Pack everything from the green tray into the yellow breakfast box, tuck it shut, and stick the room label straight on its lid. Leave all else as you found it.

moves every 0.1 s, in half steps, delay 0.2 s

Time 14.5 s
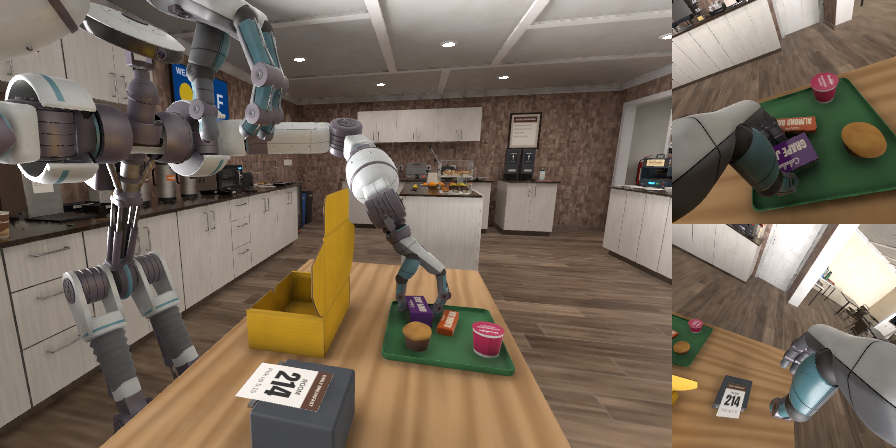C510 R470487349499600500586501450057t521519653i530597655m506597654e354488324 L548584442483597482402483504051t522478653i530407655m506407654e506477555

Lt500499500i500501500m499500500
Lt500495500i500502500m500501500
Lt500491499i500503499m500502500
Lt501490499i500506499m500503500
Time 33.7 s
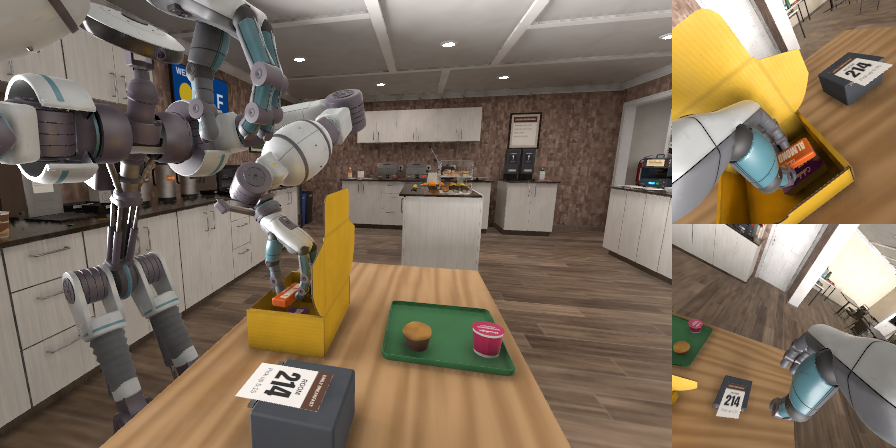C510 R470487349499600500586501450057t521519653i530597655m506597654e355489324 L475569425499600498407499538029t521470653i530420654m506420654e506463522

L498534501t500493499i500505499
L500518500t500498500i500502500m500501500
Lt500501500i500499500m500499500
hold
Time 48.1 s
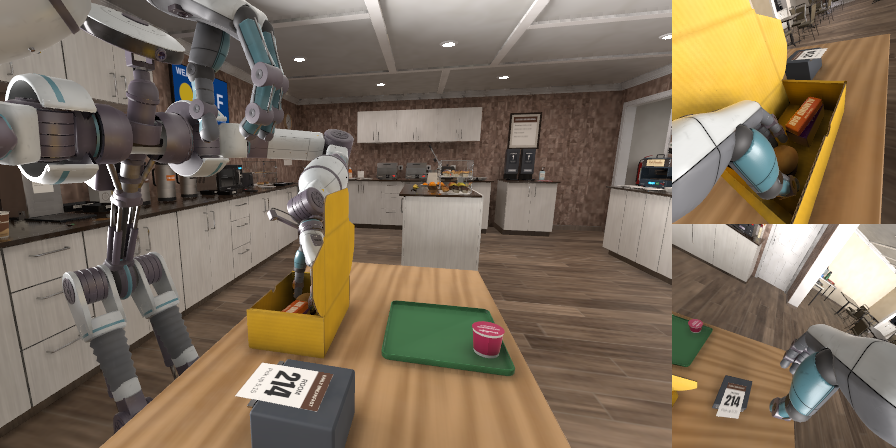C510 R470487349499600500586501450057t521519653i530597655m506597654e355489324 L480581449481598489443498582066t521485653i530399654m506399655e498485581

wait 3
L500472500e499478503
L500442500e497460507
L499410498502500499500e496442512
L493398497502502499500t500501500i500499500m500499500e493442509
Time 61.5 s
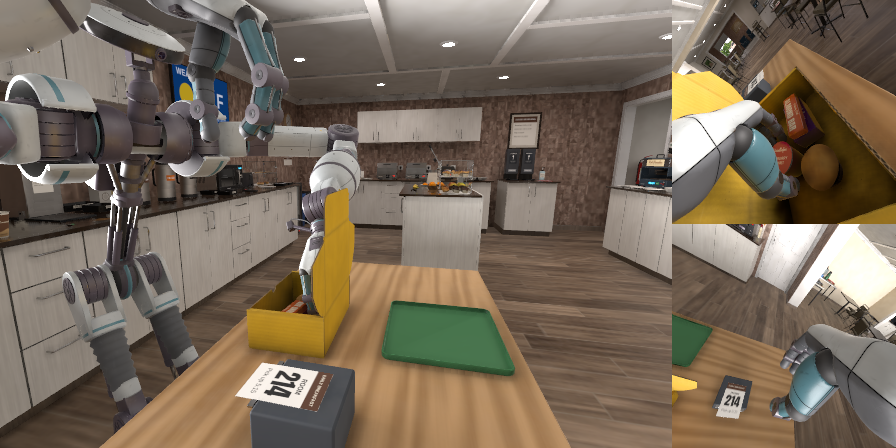C510 R470487349499600500586501450052t521522653i530594655m506594654e355488324 L491577437520598495517502598067t522486653i530398654m506398655e503479568

Rt500504500i500494500m500495500 L490420506497490507500t500499500i500501500m500501500e490456522
Ri500495500m500496500 L483418510497482511500t500491499i500505500m500503499
Rt500504500i500494500m500496500 L477424516497476514500t500499500i500501500m500502500
Rt500504500i500494500m500496500 L477428516495474515500t500498500i500502500m500502500
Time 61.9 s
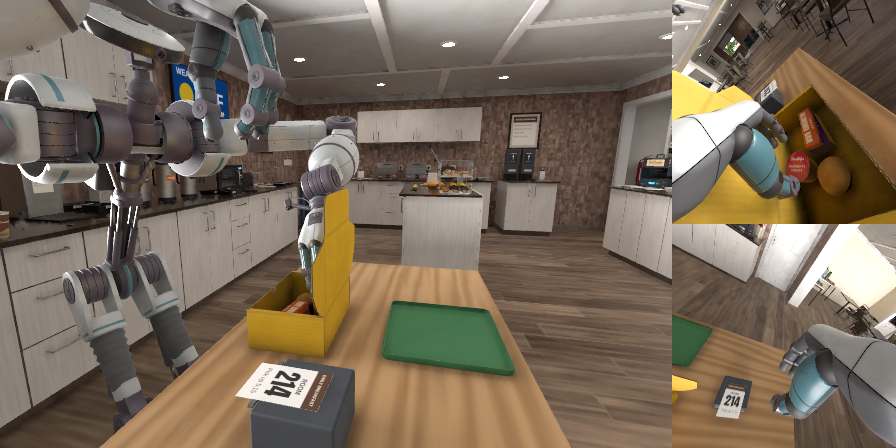C510 R470487349499600500586501450041t522527653i530587655m506588654e354488324 L489562438517598494511504599062t522483653i530401654m506400655e501472573

Rt500504500i500494500m500496500 L477444516495476515500t500490499i500508499m500505499
Rt500504500i500494500m500496500 L482456513496482512500t499500500i500501500m500501500
Rt500504500i500494500m500496500 L490474506
Rt500505500i500494500m500496500 L497490502499496503500t500505501
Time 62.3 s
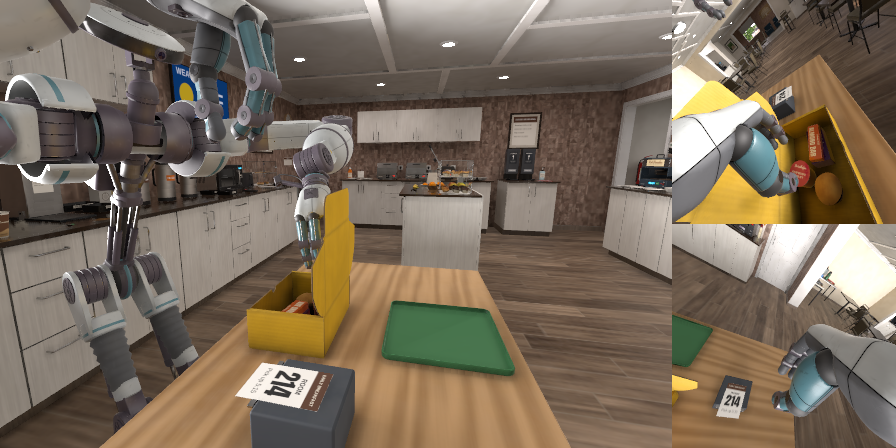C510 R470487349499600500586501450030t522531653i530580655m506583654e354488324 L484549441508599493494508600050t522476653i530406654m506404654e498470580

Rt500505500i500494500m500496500
Rt500505500i500494500m500496500
Rt499505500i500494500m500496500
Rt499505500i500494500m500495500
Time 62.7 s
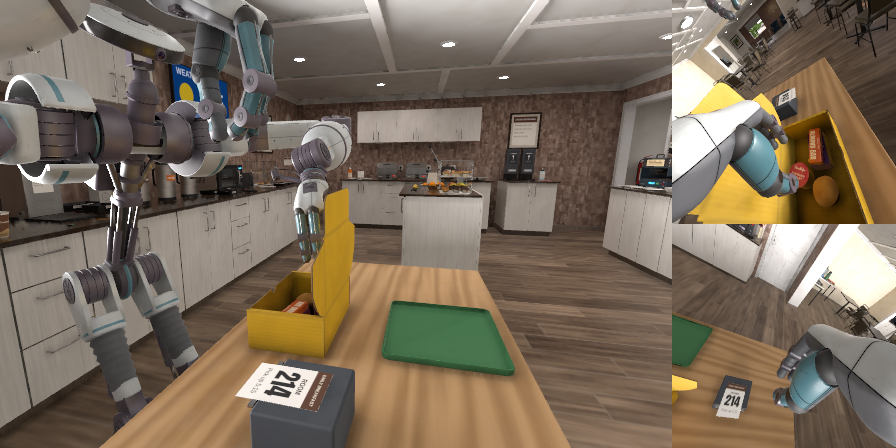C510 R470487349499600500586501450018t522537653i530572655m506578654e355488324 L483548441507599493493508599058t521481654i530403654m506403655e498470581

Rt500505500i500494499m500495500
R498500501t500505500m500495500
Rt500505500i500498500m500495500
Rt500505500m500495500
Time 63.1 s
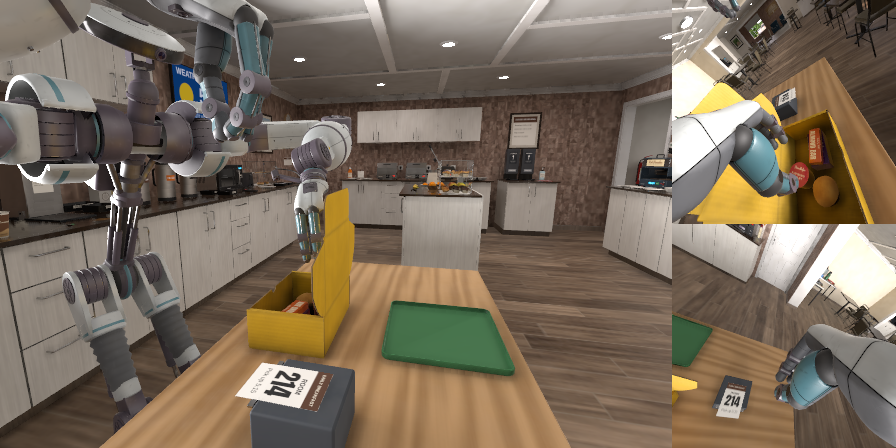C510 R470487349499600500586501450005t521543653i530565654m506572654e354488324 L483548441507599493493508599058t521481654i530403654m506403655e498470581

Rt500505500m500495500
Rt500505500m500496500
Rt501508498i500495498m500498499
Rt502519493i499487495m500494497 B498498502
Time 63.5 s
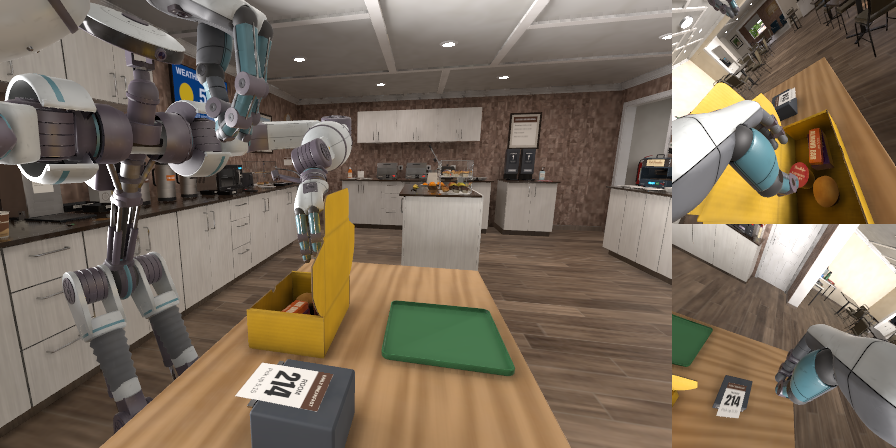C510 R470487349499600500586501450000t521549654i530565655m506566655e354488324 L483548441507599493493508599058t521481654i530403654m506403655e498470581

Rt502520492i499486494m500494497 B491493508
Rt502514495i500490496m500497499 B480485518
Rt501505498i501495498m500501501 B470477527
Rt501500499i501499499m500502501 B461471535
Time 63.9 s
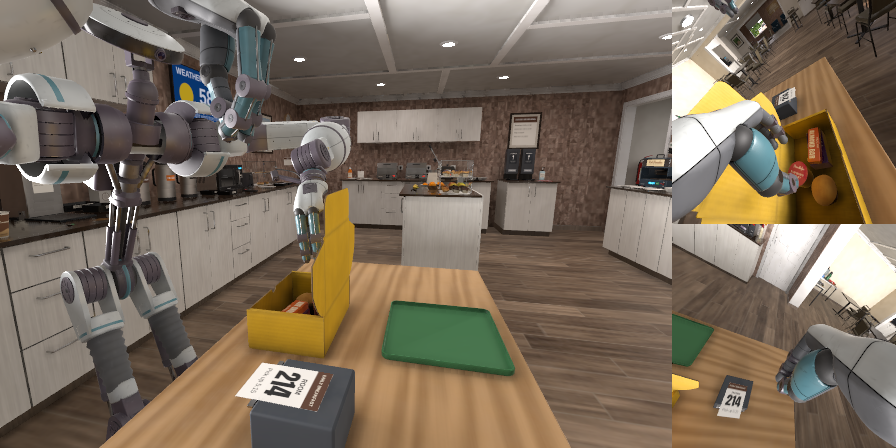C510 R471488351499600500588501452000t521552652i529564655m506562653e354488323 L482549444507600493490508599058t521481654i530403654m506403655e492470584

Rt500500499m500502501 B456466540
B453463543
B453462543
B455464541
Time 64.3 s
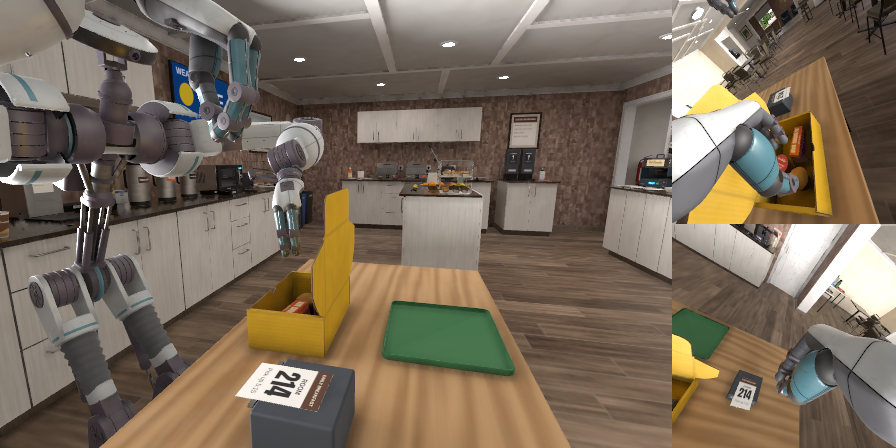C510 R462487362499600500592500461000t521550652i531565654m506564654e351488322 L464548455508599494480508598058t521481654i530403654m506403655e461470595

B459468537
B466474531
L503502501 B475482523
B486490513
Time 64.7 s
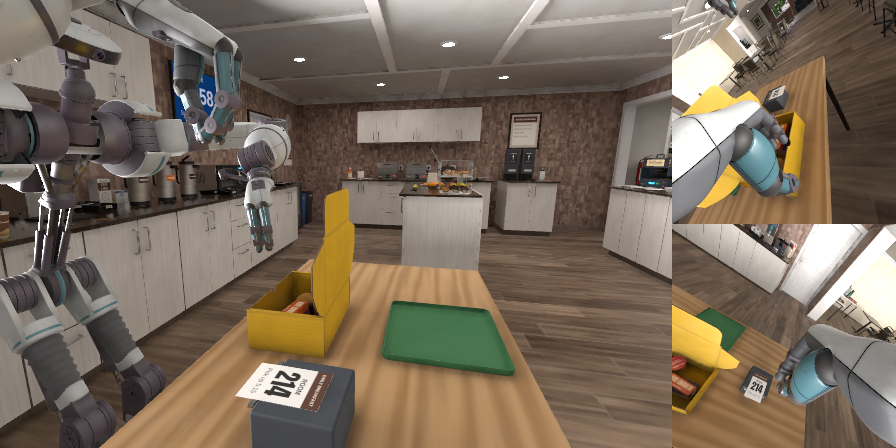C510 R454487371500600500596500471000t521550652i531565654m506564654e348488319 L446548464509599495470508595058t521481654i530403654m506403655e428470603

Ri500498500
hold
Rt501502500
hold
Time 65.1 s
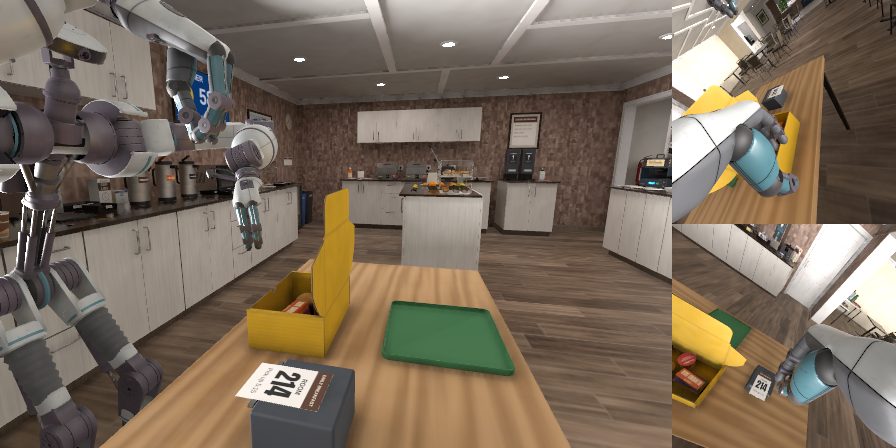C510 R453487373500600500596500473000t521550652i531565655m506564654e348488319 L443548466509599495468508594058t522481654i530403654m506403655e421470604

Ri499498499
hold
Rt501503500i499497499
hold
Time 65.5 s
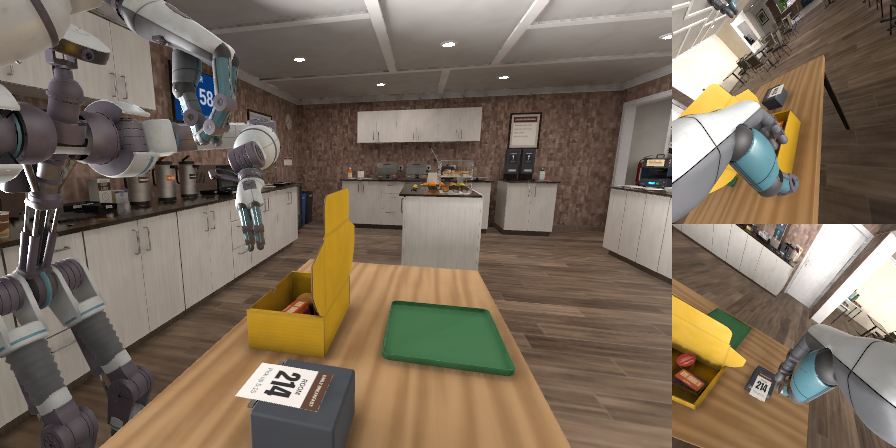C510 R453487373500600500596500473000t521550653i530565655m506564654e348488319 L443548466509599495468508594058t522481654i530403654m506403655e422470604

hold
Rt501502499i500497499
Ri500498499
Ri500497499
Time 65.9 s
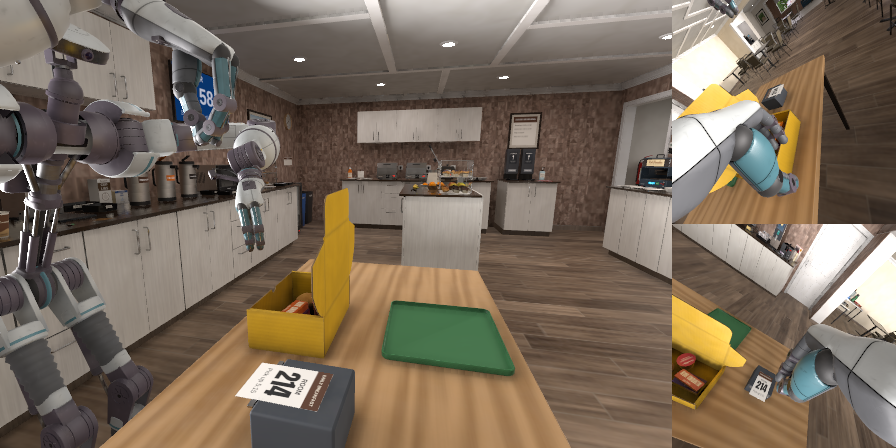C510 R453487373499600500596501473000t521550653i530565655m506564654e348488319 L443548466509599495468508594058t522481654i530403654m506403655e422470604

hold
R502502503502500499500
R502504511506500499500
R502506520509500499500i500498499e500500500
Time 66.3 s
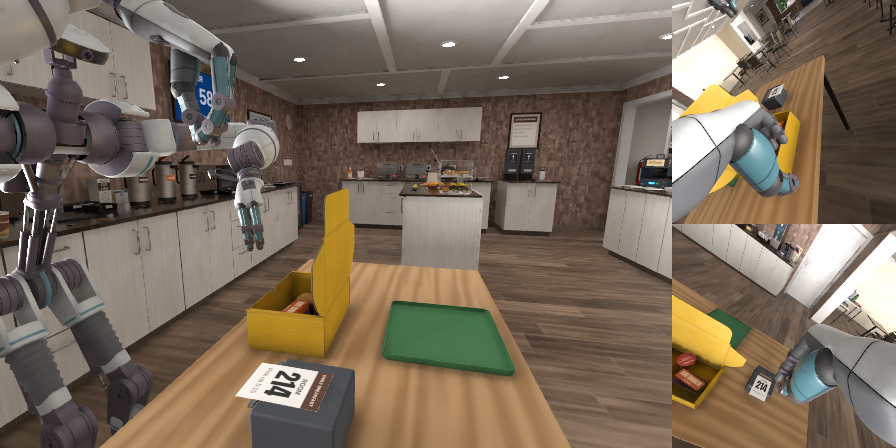C510 R453487373500600500596500473000t521550653i530565655m506564654e348488319 L443548466509599495468508594058t522481654i530403654m506403655e421470604

R503510528513502499500e496498498
R503512536521502499500e497500499
R503512545525502499500e493504497
R503512552529504499500e495502499
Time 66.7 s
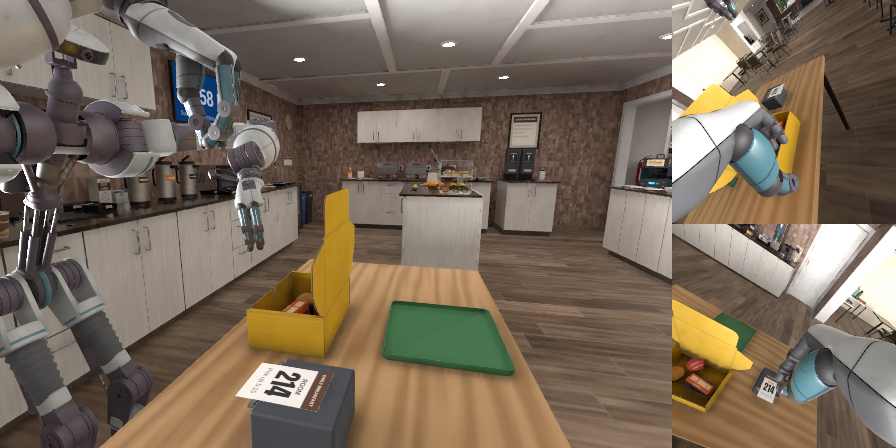C510 R454489379500600509596502473000t521550653i530565655m506564654e348488319 L443548466509599495468508594058t522481654i530403654m506403655e421470604

R503514559533504501500e493502497
R500514566539506502500e493504497
R497512572544508504500e495506499
R493508579548510506500e491506496
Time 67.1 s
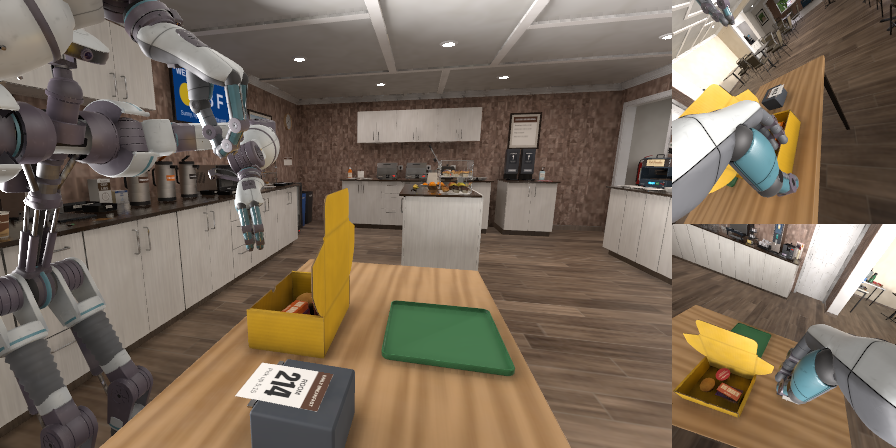C510 R454491392500595531595509471000t521550653i530565655m506564654e347489318 L443548466509599495468508594058t522481654i530403654m506403655e422470604

R491504582553510510500e491504496
R489502586558512514500e491506496
R489496586562516519500e488506496
R486490585567518523500e488506496
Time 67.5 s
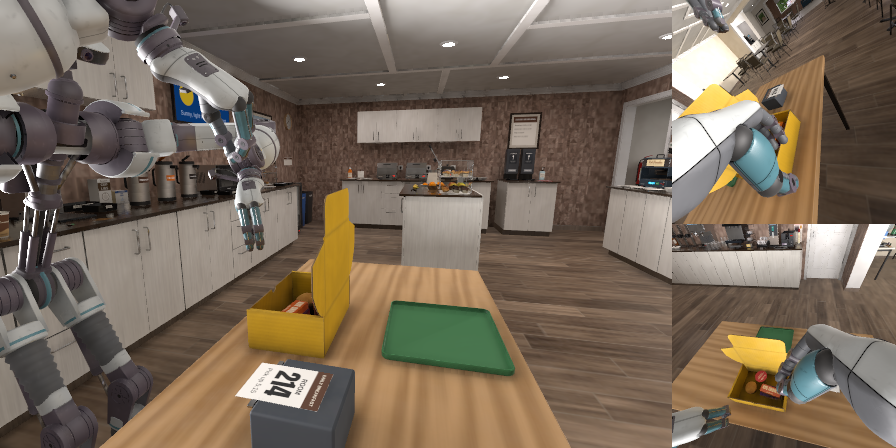C510 R453492409498578562592526470000t521550653i530565655m506564654e346490318 L443548466509599495468508594058t522481654i530403654m506403655e422470604

R484484582571520530500e485508495
R483476578574522535500e488508496
R487466571575524539500e488506496
R491464563576526545500e491508496
